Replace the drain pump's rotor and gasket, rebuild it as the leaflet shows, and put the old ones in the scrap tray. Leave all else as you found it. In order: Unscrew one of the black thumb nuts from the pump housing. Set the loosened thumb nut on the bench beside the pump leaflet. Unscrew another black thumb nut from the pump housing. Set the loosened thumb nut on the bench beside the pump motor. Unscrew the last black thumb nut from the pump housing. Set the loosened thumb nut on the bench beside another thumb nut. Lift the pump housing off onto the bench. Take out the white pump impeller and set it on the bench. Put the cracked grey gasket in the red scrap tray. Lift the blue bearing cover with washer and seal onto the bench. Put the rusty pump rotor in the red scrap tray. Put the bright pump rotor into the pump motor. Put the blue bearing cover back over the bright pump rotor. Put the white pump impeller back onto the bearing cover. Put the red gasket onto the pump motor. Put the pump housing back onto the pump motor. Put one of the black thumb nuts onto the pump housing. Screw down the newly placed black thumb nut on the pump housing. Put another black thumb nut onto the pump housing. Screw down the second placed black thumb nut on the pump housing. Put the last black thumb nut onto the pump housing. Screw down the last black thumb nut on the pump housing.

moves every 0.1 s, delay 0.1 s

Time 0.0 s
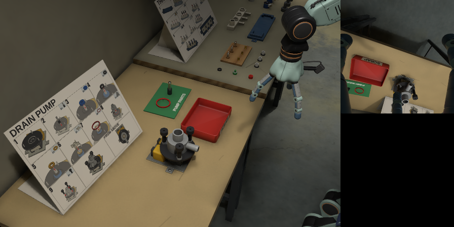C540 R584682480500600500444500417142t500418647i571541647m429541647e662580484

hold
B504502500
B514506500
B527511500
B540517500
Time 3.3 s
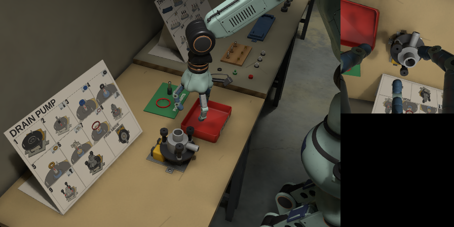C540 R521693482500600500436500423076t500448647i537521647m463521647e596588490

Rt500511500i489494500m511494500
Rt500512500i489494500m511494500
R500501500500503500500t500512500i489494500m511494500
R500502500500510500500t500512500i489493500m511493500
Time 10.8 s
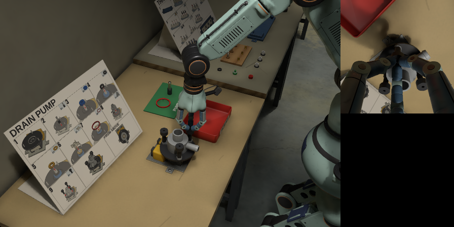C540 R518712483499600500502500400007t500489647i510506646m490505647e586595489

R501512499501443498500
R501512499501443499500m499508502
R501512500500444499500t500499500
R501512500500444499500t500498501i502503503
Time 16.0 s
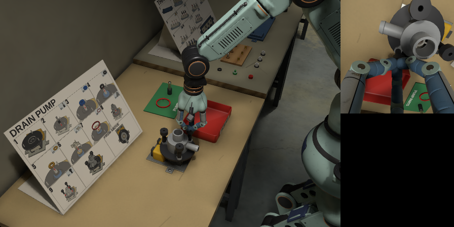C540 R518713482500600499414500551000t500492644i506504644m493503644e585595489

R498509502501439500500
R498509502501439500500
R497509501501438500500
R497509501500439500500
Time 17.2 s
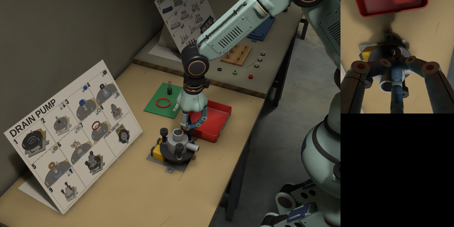C540 R518713483499600501564501424000t500491644i506503644m493503644e585595489

R501509497500439499500
R501508497499443499500
R502502497499463498500
R502496498500486498500i497499499m503499499
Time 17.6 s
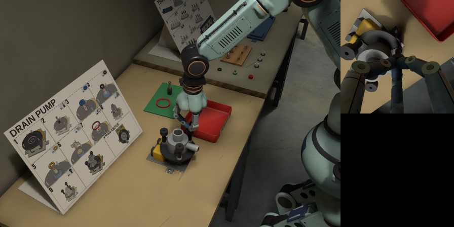C540 R517713483499600500599501484000t500491644i506503644m493503644e585595489

R501495498t500503499i496498498m504498498
Rt500504498i495497497m506497497
R500499500t500496502i503502502m497502502
Rt500499501i499500500m501500500
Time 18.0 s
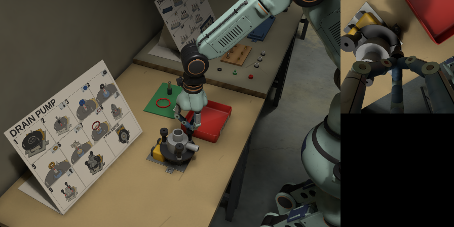C540 R518711482500600500600500490000t500491645i507504644m493504644e586595489

R500500500500504500500t500497502i503502502m497502502
R500500500500525500500
R500500500500547500500
R500501500500557501500
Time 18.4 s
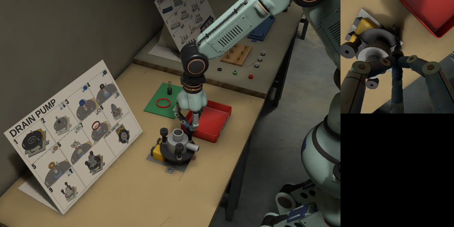C540 R518711482500600500594500465006t500489646i509505646m491505646e586595489

R500501500500559501500
R500500500500561500500
R500500500499560500500
R500500500499560500500
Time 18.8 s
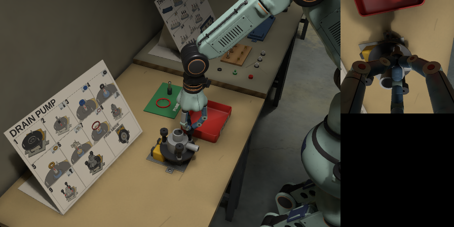C540 R518711482500600500532500405007t500489646i509506646m490505646e586595489

R500500500500559500500
R500501500500560500500
R500501500500560500500
R500500500500560500500
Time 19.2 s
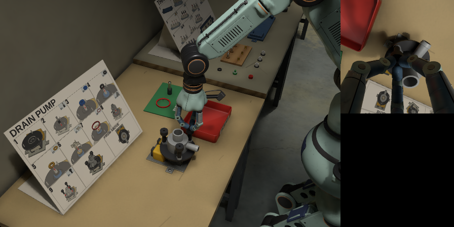C540 R518711482500600500446500416007t500489646i509506646m490505646e586595489

R500500500500560500500
R500500500500560500500
R500500500500560500500
R500500500499560501500
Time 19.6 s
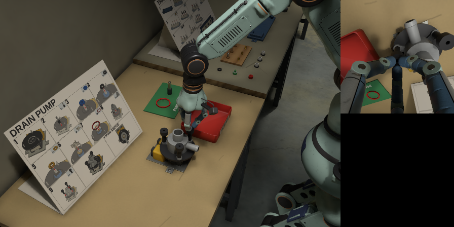C540 R518711482500600500401500489007t500489646i509506646m490505646e586595489

R500500500499560501500
R501500501500560500500
R500501500500560500500
R500501500500560500500
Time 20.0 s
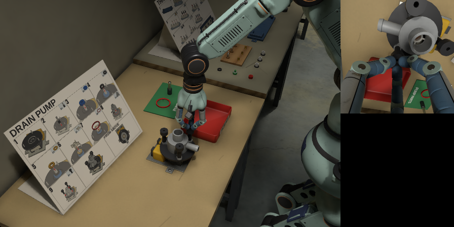C540 R518711482500600500430500571007t500489646i509506646m490505646e586595489

R500500500500559500500
R500500500500559500500
R500500500500559500500
R500500500500560501500
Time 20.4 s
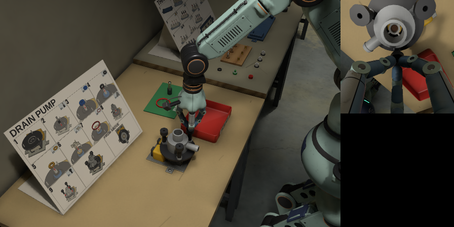C540 R518711482500600500511500599007t500489646i509506646m490505646e586595489

R500500500500560501500
R500500500500559500500
R500501500500556500500
R500507500500535500500
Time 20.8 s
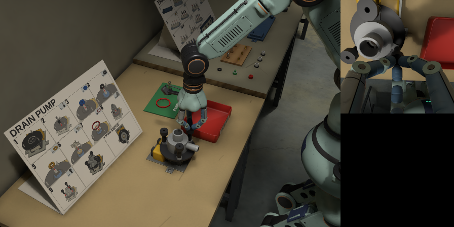C540 R518711482500600500584500553007t500489646i509506646m490505646e586595489

R500512499500508500500
R501512500500477500500
R501511500500453499500i501500501m499500501
R501511500501442499500
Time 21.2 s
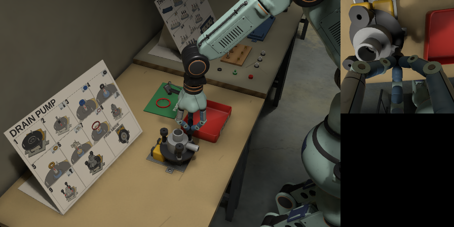C540 R518712482499600500582501557006t500489646i509506646m490506646e585595489

R501511500501439499500t500498502
R501511500501439499500m499500502
R500511500501439499500i502499502
R500511501501438499500
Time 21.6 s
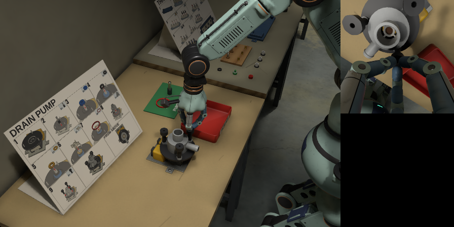C540 R518712482499600500508500600006t500490646i509506646m490506646e586595489

R500512501501439499500t500497502
R500512500501439499500i503500502
R500512500501439499500t500497502m498501502
R500512500501438499500
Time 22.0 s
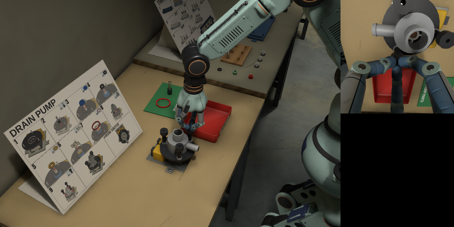C540 R518712482499600500427499568006t500489646i509506646m490505646e586595489

R500512500501439499500i504500502m498502502
R500512500501439499500
R500512500500440499500t500497502
R500512500500438499500t500496502i505500502
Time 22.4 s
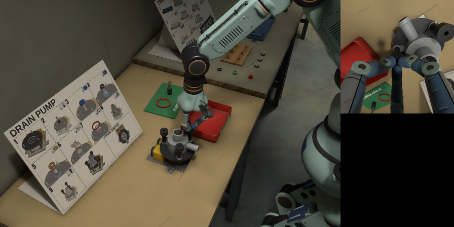C540 R518712482499600500401499487006t500489646i509505646m490505646e586595489

R500512500501438499500
R500512500501438499500m497503502
R500512500500439499500i505501502
R500512500500439499500i506501502
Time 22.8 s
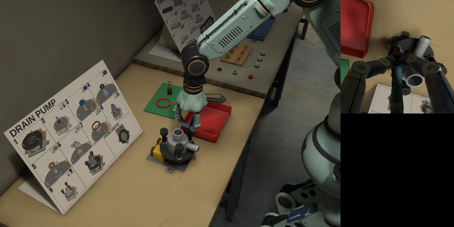C540 R518712482500600500449500414006t500489646i509505646m491505646e585595489

R500512500500439499500m497504502
R500512500500439499500
R500512500500439500500
R500512500500438500500m496504503
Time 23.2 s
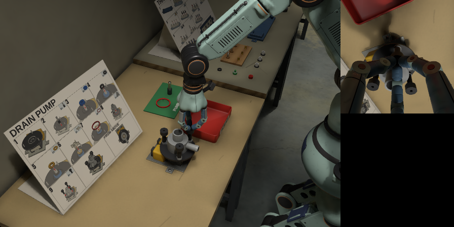C540 R518712482500600500535500406006t500489646i510506646m491505646e585595489

R500512499500439499500t500495503i506501503
R500512499501438499500
R500510500501443499500m495504503
R501504500500463499500
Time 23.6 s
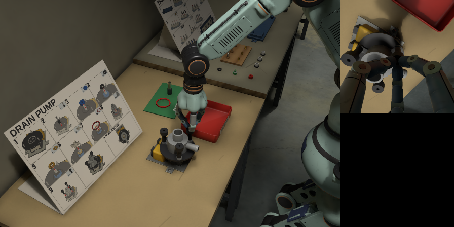C540 R518712482499600500595501468006t500489646i510506646m491506646e586595489

R501498500t500494503
R500497500
Rt500499500i502501501
Rt500503498i497500499m502498499
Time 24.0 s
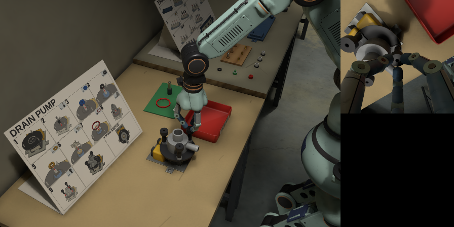C540 R518711482500600500599500489016t500484649i515506649m487509649e586595489

Rt500504498i496500498m503497498
R500500500500503500500i496499498
R500500500500524500500
R500500500500547500500
R500501500500558500500
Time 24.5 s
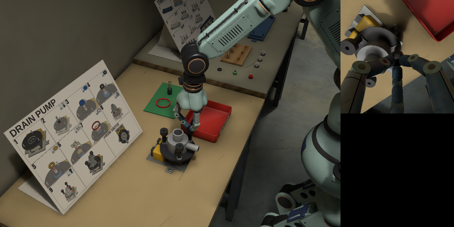C540 R518711482500600500597500475009t500488647i511506647m489506647e586595489

R500501500500560500500
R500500500500560500500
R500500500500560500500
R500500500500559500500
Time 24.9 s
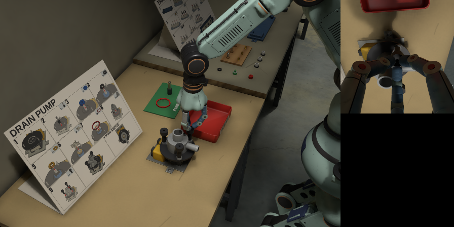C540 R518711482500600500542500409009t500488647i511506647m489506647e586595489

R500501499500559500500
R500501499500559500500
R500500500500560500500
R500500501499561501500
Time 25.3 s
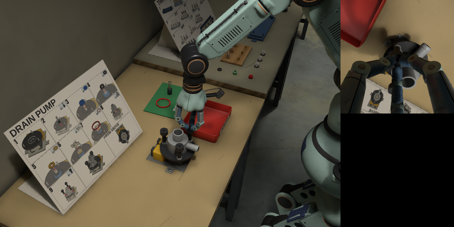C540 R518711482500600501456501410009t500488647i511506647m489506647e586595489

R501500500500560501500
R501500500500560500500
R500500500499559500500
R500501500499560500500
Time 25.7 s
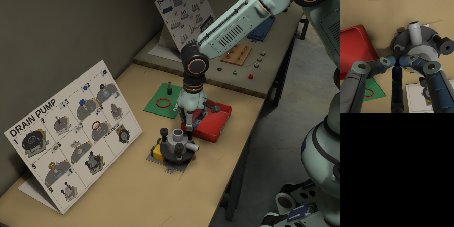C540 R518711482500600501402500478009t500488647i511506647m489506647e586595489

R500501500500559500500
R500500500500560500500
R500500500500561500500
R500500500500559500500
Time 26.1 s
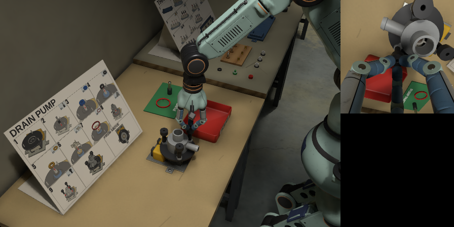C540 R518711482500600500423500563009t500488647i511506647m489506647e586595489

R500500500500560500500
R500500500500560501500
R500500500500559501500
R500500500500560500500
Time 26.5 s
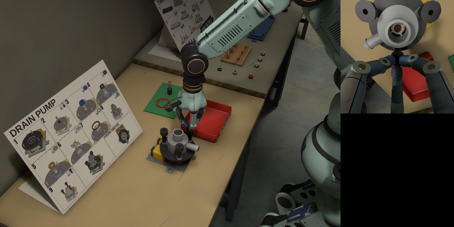C540 R518711482500600500501500600009t500488647i511506647m489506647e586595489

R500500500500560500500
R500501500500560500500
R500502500500556500500
R500507500500535500500
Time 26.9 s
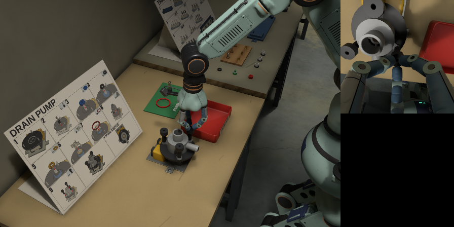C540 R518711482500600500579500562009t500488647i511506647m489506647e586595489

R500512500500509500500
R500512500500477500500
R500512500500452500500t500501499i499501501
R500511499501441499500
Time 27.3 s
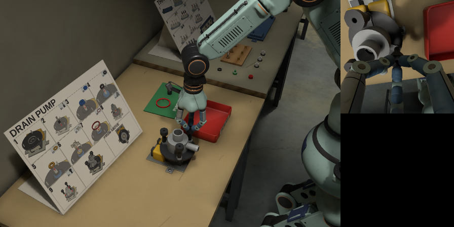C540 R518712482499600500588501548009t500487647i511505646m489506646e585595489

R500511499501438499500t500502499m501500501
R500511499500439499500
R500511500500439499500m501501502
R500511500500438499500
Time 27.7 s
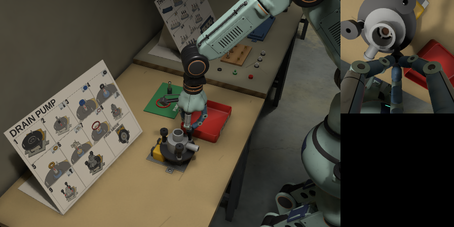C540 R518712482499600501520500598008t500487647i509506646m489505646e585595489

R500511499500438499500t500503499i501501502
R500511499500438499500
R501511499500438499500m501502502
R501512500500439499500
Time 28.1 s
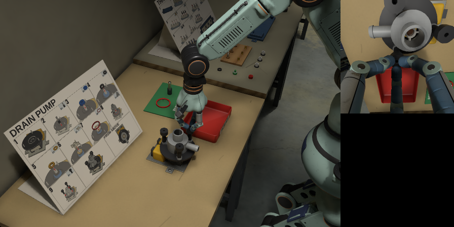C540 R518712482499600501436499576008t500487647i509506646m489505646e586595489

R501512500500439498500
R501512500500439498500t500504498i502501502m501503502
R501512500500438498500
R501512500500438498500
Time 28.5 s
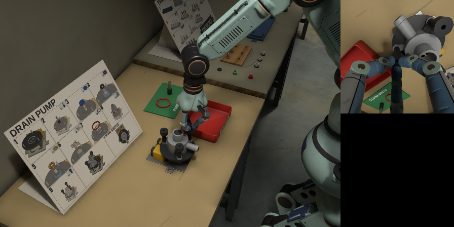C540 R518712482499600500400499498008t500487647i510505646m490505646e586595489

R501512500500438498500t500505498
R501512500501439499500m501504502
R501512500501439499500i502502503
R501512500501439498500
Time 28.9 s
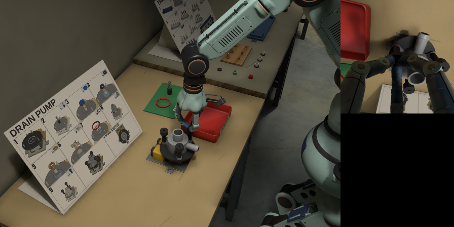C540 R518712482499600500440499420008t500487647i510506646m490505646e586595489

R501512500501438498500
R501512500501439499500m500505502
R500512500501439499500t500505497
R500512500501439499500
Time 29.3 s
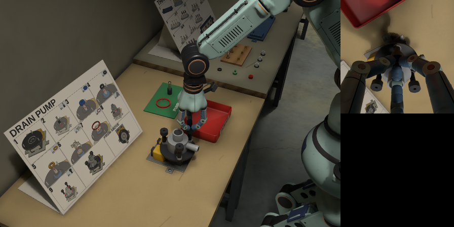C540 R518712482499600500525500403008t500488647i510506647m490505647e586595489

R500512500501438499500t500505498
R500512500501439499500t500499501
R500511500501442500500t500497502
R500505500500464500500t500496502
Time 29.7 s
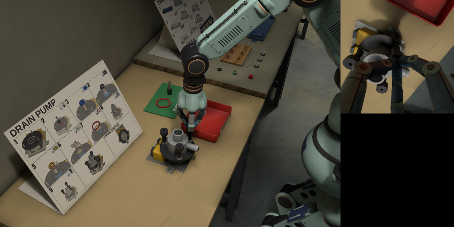C540 R518712482500600500591500459005t500492645i510506647m490505647e585595489

R500499500500486500500m499505502
R500498500
Ri503500501m499502500
R501499500i500499499m500497499
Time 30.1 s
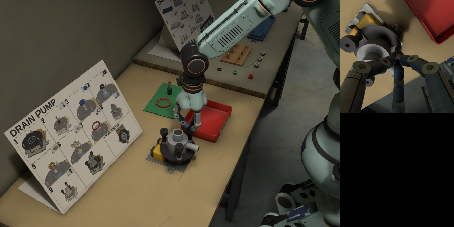C540 R518711482500600500599500489010t500488647i511507649m490509648e586595489

Ri499499498m500496498
R500500500500504500500
R500501500500524500500
R500501500500547500500
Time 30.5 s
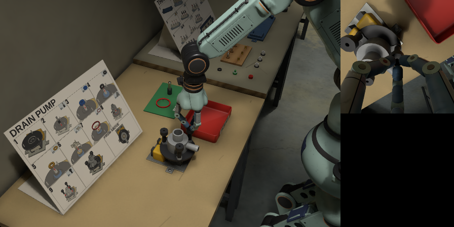C540 R518711482499600500599501487008t500488647i511506647m490506647e587594489

R500500500500558500500
R500500500500559500500
R500500500500559500500
R500501500500560500500
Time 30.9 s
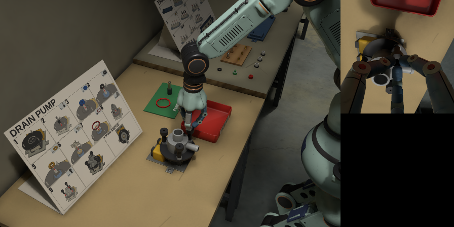C540 R518711482500600501562501421008t500488647i510506647m490506646e586595489

R500501500500560500500
R500500500499560500500
R500500500499560500500
R500500500500560500500
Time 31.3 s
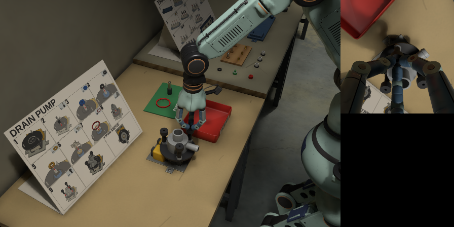C540 R518711482500600500477500403008t500488647i510506647m490506646e586595489

R500500500500560500500
R500500500500559500500
R500501500500559500500
R500501500500560500500
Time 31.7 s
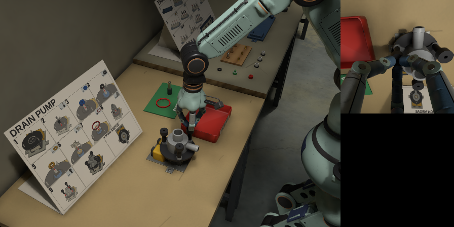C540 R518711482500600500410500457008t500488647i510506647m490506646e586595489

R500500500500560500500
R500500500500559500500
R500500500500559501500
R500500500500560501500
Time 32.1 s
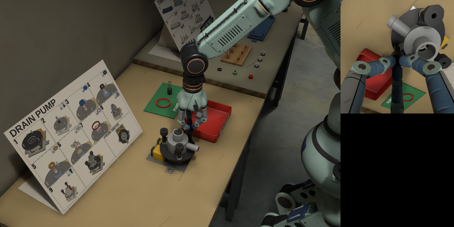C540 R518711482501600500410500544008t500488647i510506647m490506646e586595489

R500500500500560500500
R500500500500560500500
R500500500500560500500
R500500500500559500500
